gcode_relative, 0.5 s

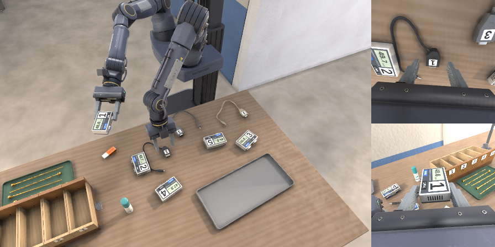R 582 451 996, 50 81 -31, 85 -53 -3, 61. L 409 581 846, 2 25 -97, -100 8 0, 57. Camera 577 1083 1665, -29 -54 -79, -88 48 0

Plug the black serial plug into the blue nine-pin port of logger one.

T1 G91 G1 X0.0 Y0.5 Z0.3 A0.0 B0.0 C0.0 S51.4
T2 G91 G1 X-0.4 Y3.3 Z-24.6
